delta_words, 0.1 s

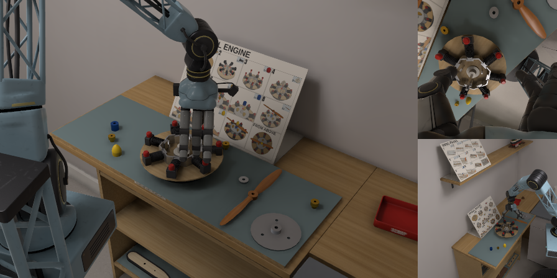R -20 783 1103, 0 100 0, -5 0 -100, 127, tips 0 -77 176, 30 125 157, 0 73 178, -30 121 160. Base. Camera 1844, 1 59 81, 100 -1 0

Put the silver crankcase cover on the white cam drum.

R right 27 down 13 near 29 ccw 3 tipright 1 close 14t500506500i500500500m500490500r500504496 B500500500
